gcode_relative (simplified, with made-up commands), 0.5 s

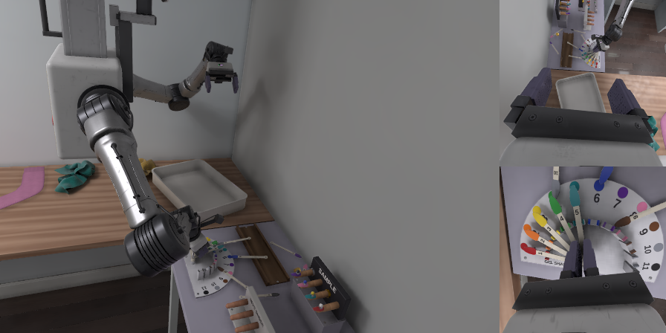R 314 -281 846, 43 13 -89, 30 -96 0, 7. L 453 83 1306, -4 -80 -60, -100 8 -4, 94. Base. Camera 49 -1103 1614, 39 81 -45, 92 -36 14

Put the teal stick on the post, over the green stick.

T1 G91 G1 X0.0 Y0.0 Z0.0 A0.0 B0.0 C0.0 S21.9
